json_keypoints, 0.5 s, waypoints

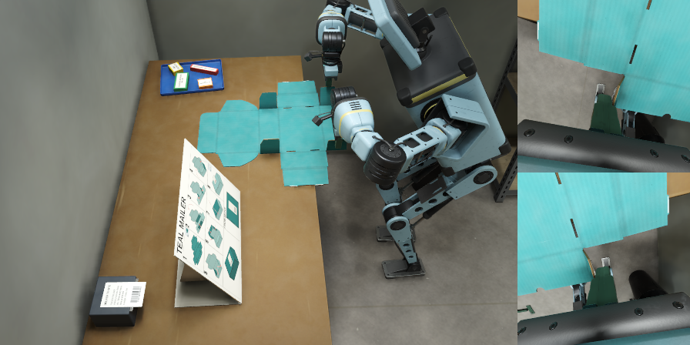R 396 -160 70, 1 0 -100, -1 -100 0, 0. L 397 160 70, 0 -1 -100, -1 -100 1, 0. Base. Camera 658 1433 1323, 1 -68 -74, -100 2 -4
{"right": {"points": [395.0, -160.0, 189.6, 395.7, -149.8, 69.7, 395.5, -169.8, 69.6]}, "left": {"points": [397.9, 161.3, 189.5, 397.2, 150.1, 69.7, 397.4, 170.1, 69.5]}, "base": [0.0, 0.0, 0.000]}

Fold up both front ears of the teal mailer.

{"right": {"points": [396.8, -103.4, 174.3, 397.0, -89.9, 54.6, 396.8, -110.0, 54.0]}, "left": {"points": [396.7, 102.5, 174.7, 396.0, 91.1, 54.9, 396.0, 111.1, 54.6]}, "base": [0.2, 0.1, 0.000]}
